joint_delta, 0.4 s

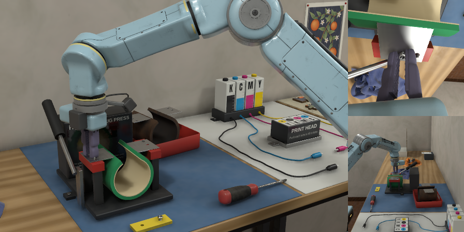R joints -36 43 22 71 -39 81 -75, 466 457 125, 0 1 -100, -93 -35 0, 10. Torso joints 416. Camera -409 760 497, 83 -47 -31, -49 -87 0

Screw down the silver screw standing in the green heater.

R439495391487578498953490
